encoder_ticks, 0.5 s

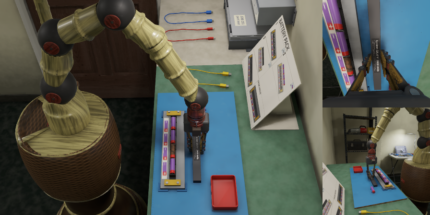R joints 2 13 40 99 1 28 84, 519 -13 33, 0 0 -100, 100 6 0, 29. Torso joints 267. Camera 557 -970 1320, -11 67 -74, 99 10 -6
2068,2194,2504,3174,2054,2365,3005,29,267

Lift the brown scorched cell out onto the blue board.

2067,2194,2504,3174,2053,2366,3006,42,267
